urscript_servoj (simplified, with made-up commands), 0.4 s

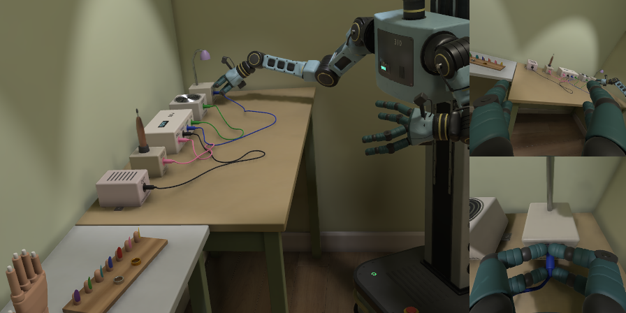R joints 8 47 38 63 50 -46 66, 483 -764 847, 75 -40 -53, -47 -88 0, 0, tips 19 -7 109, 19 8 109, -19 13 108, -19 -8 108. L joints -10 21 56 122 -71 88 -120, 385 365 1017, 71 -70 -7, -65 -69 32, 112, tips 19 66 131, 19 -66 131, -19 -66 131, -19 66 131. Torso joints 612. Base. Camera 1050 1565 1528, -24 -90 -38, -95 30 -11
right: servoj([0.1423, 0.8183, 0.6614, 1.1013, 0.8764, -0.8045, 1.1471])
right: rq_move(255)
right: set_thumb([0.019, -0.007, 0.109])
right: set_index([0.019, 0.008, 0.109])
right: set_middle([-0.019, 0.013, 0.108])
right: set_ring([-0.019, -0.008, 0.108])
left: servoj([-0.1665, 0.3603, 0.9861, 2.1249, -1.2423, 1.5362, -2.0968])
left: rq_move(0)
left: set_thumb([0.019, 0.066, 0.131])
left: set_index([0.019, -0.066, 0.131])
left: set_middle([-0.019, -0.066, 0.131])
left: set_ring([-0.019, 0.066, 0.131])
set_torso([0.612])
set_base([0.000, 0.000, 0.0000])

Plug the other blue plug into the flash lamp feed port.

right: servoj([0.0145, 0.7882, 0.7719, 1.2894, 0.8546, -0.8929, 1.2234])
right: rq_move(176)
right: set_thumb([0.019, -0.026, 0.110])
right: set_index([0.019, 0.026, 0.110])
right: set_middle([-0.019, 0.026, 0.110])
right: set_ring([-0.019, -0.026, 0.110])
left: servoj([-0.1669, 0.3601, 0.9871, 2.1256, -1.2417, 1.5367, -2.0966])
set_base([0.000, 0.000, 0.0004])
